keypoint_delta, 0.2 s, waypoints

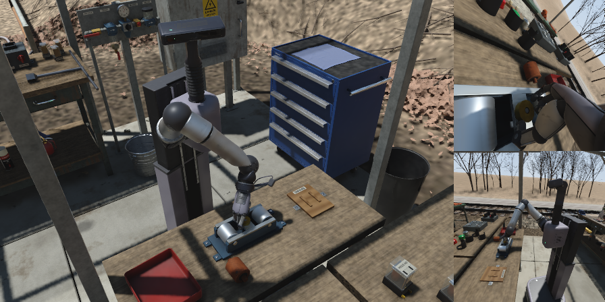R 17 945 870, 0 100 1, -35 1 -94, 28, tips 13 11 91, 13 67 92, 5 37 62, -8 33 55. Base. Camera 1870, -3 59 81, 100 4 0

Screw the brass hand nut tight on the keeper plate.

R502500500470499496527499502t500500500i500500500m500500500r500500501 B500500500
